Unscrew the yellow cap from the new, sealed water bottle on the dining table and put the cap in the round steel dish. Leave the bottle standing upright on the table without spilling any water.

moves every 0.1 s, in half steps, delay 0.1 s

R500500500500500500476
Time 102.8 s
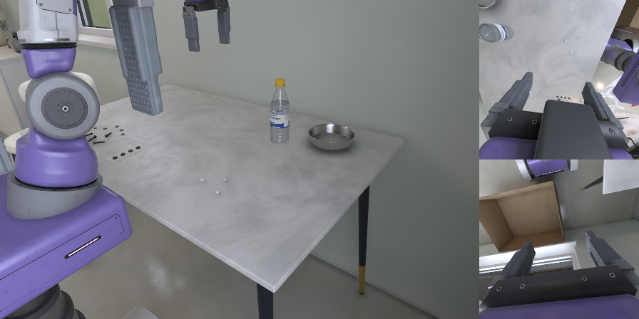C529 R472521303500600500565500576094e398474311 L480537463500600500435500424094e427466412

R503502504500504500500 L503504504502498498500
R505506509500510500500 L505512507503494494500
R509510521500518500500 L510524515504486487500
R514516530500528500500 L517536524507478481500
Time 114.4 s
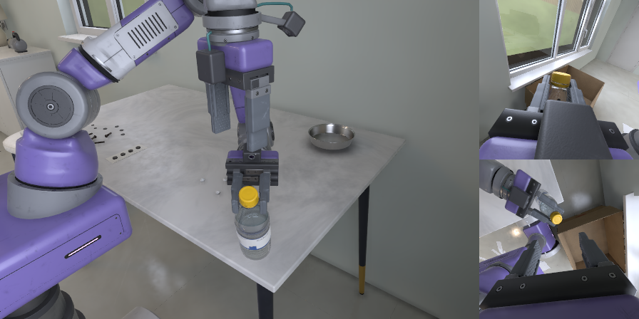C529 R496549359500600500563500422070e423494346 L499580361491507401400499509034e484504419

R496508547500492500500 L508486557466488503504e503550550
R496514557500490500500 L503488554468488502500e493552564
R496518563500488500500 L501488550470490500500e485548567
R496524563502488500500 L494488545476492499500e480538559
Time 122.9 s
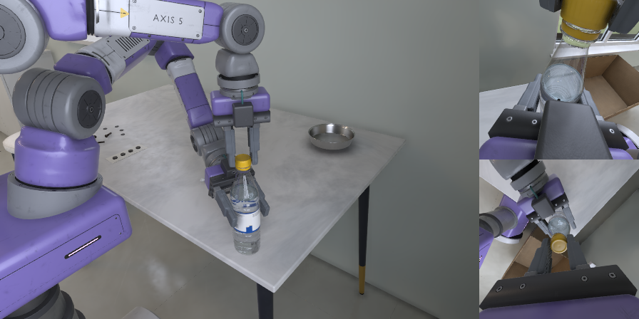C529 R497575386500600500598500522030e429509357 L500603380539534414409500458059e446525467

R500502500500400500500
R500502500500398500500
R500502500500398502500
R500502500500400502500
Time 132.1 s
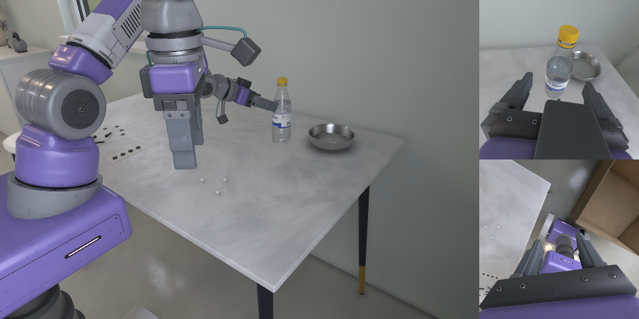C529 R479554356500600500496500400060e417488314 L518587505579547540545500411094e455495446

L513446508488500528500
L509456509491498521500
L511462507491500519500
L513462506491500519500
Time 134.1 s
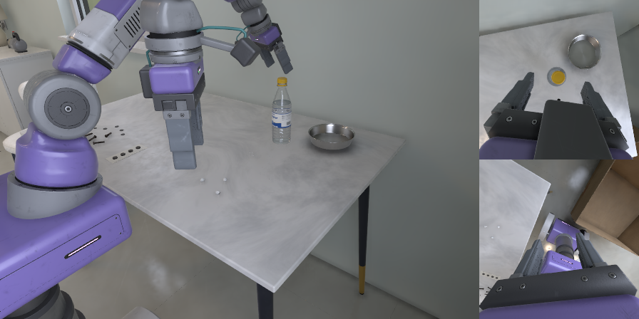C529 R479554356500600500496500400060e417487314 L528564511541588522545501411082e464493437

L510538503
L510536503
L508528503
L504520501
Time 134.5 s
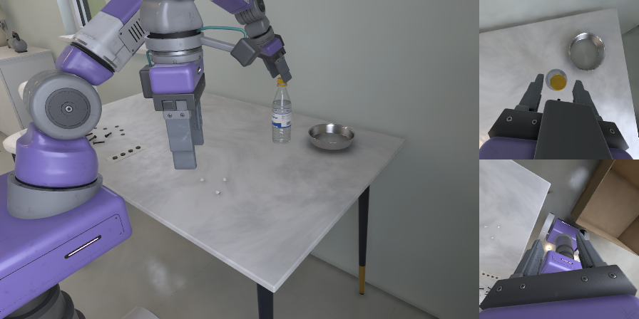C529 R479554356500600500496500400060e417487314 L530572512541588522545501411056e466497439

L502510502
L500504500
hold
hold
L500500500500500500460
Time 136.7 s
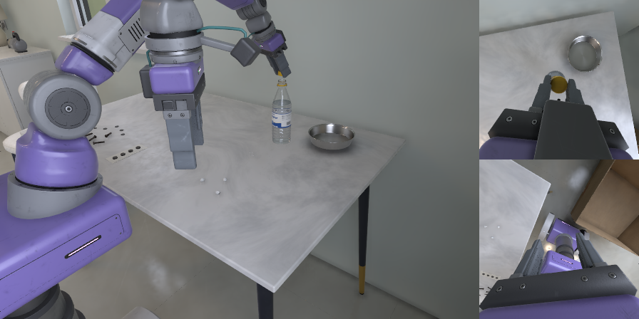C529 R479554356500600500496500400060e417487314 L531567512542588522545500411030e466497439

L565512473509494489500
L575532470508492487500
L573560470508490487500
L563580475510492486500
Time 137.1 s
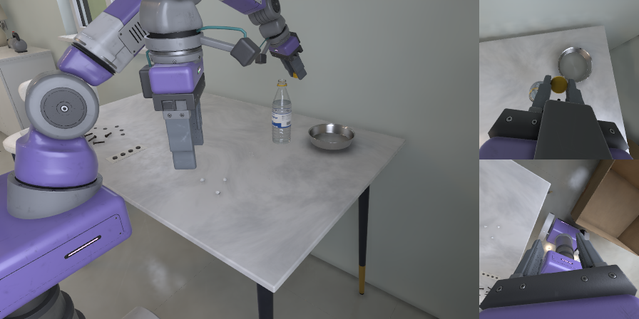C529 R479554356500600500496500400060e417487314 L544570506547583528550501413030e471499435

L554594479508492487500
L546598482506494487500
L540596484507494489500
L534588485507494489500
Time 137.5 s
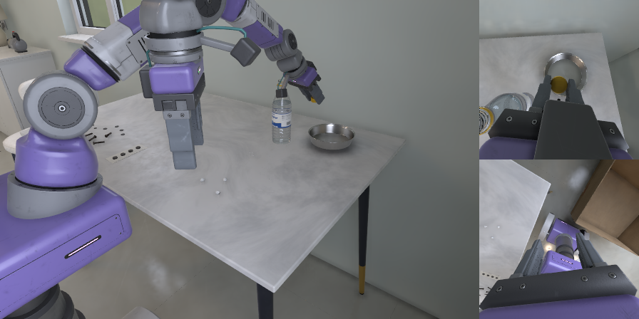C529 R479554356500600500496500400060e417487314 L557589501553577536555501417030e478509435

L529572488505496491500
L521554493503498494500
L515536494501498496500
L508522497502498498500
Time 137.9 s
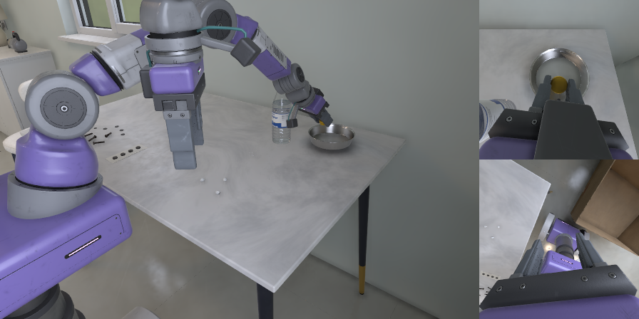C529 R479554356500600500496500400060e417487314 L564606499557572540558500418030e482520437

L506510497
hold
hold
hold
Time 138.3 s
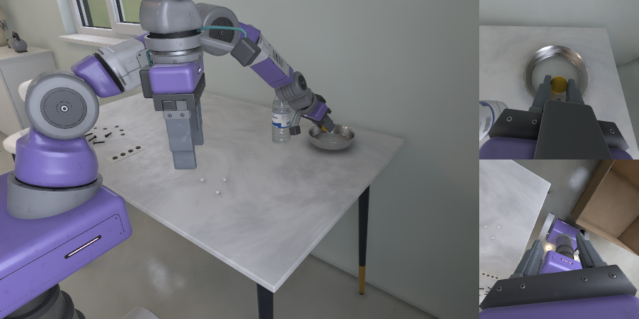C529 R479554356500600500496500400060e417487314 L565609498557571542559500419030e483523437

L500506500
L502514502
L505526503
L507534505
L507536505
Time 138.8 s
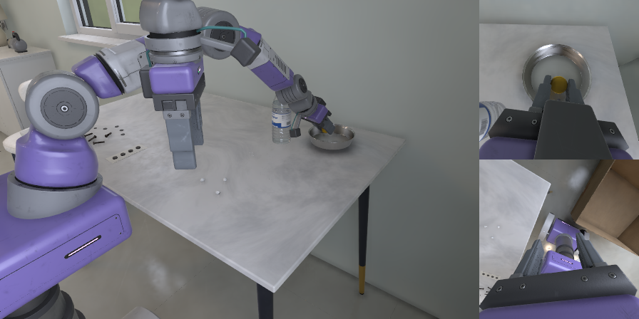C529 R479554356500600500496500400060e417487314 L565612498557571541559500419030e484526438

L507534505
L505528503
L504518501
L502508502
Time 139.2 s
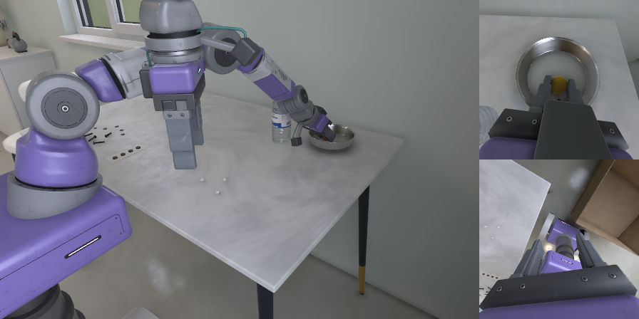C529 R479554356500600500496500400060e417487314 L567619500557571541559500419030e485533439

hold
hold
hold
L500500498500500500520
hold
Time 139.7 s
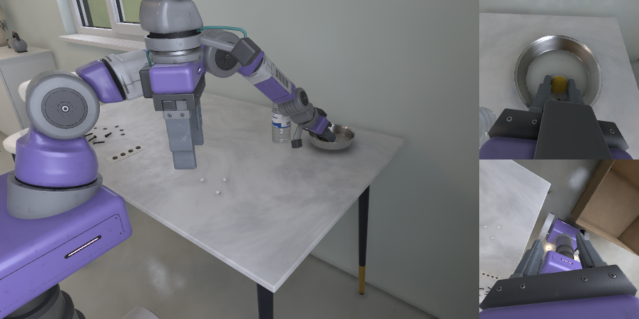C529 R479554356500600500496500400060e417487314 L567620500557571541559500419030e485535439

L500500500
hold
hold
hold
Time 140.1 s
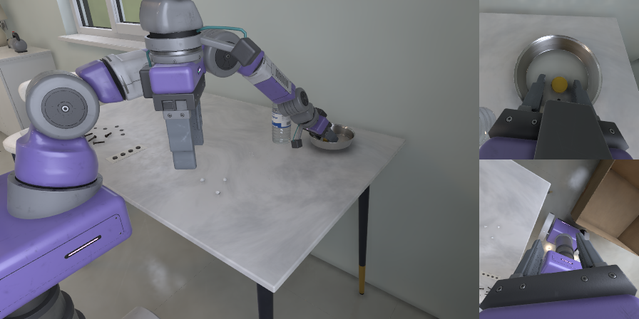C529 R479554356500600500496500400060e417487314 L567620500557571541559500419050e485535439

L500498500
L500492500
L498484498
L493470495
L491454493
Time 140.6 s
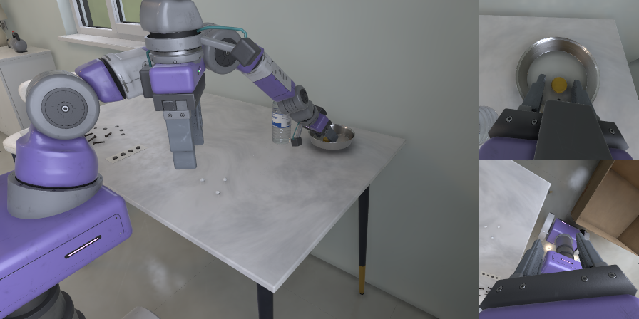C529 R479554356500600500496500400060e417487314 L567618499557571541559500419050e485533439

L493440495
L493434495
L495438497
L498448498
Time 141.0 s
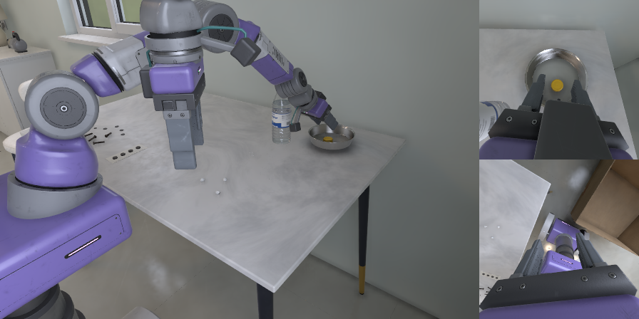C529 R479554356500600500496500400060e417487314 L565604498557571542559500419050e483521437

L500464500
L500478500
hold
L500498502
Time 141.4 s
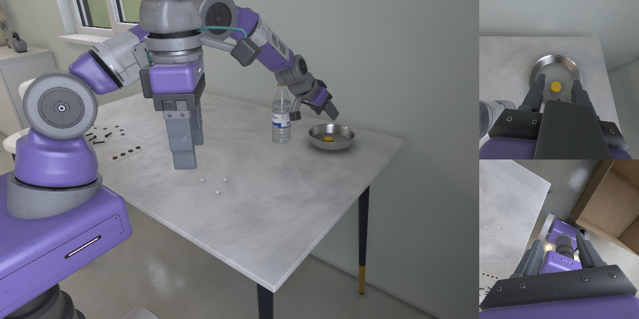C529 R479554356500600500496500400060e417487314 L565597498557571541559500419050e482515434

hold
hold
hold
hold
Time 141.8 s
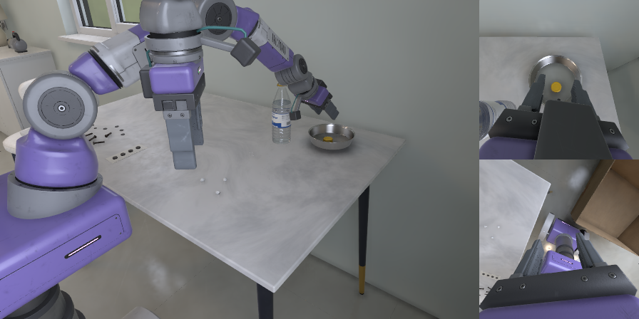C529 R479554356500600500496500400060e417487314 L565597498557571541559500419050e482515434

hold
hold
hold
hold
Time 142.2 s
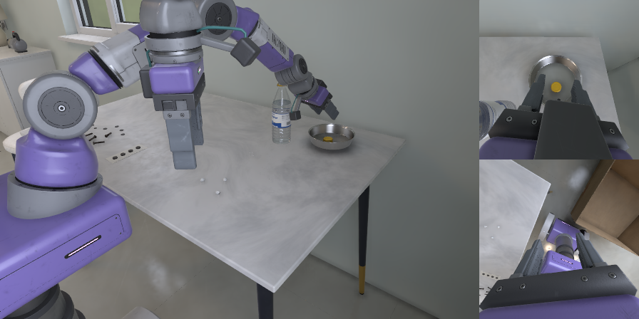C529 R479554356500600500496500400060e417487314 L565597498557571541559500419050e482515434

done
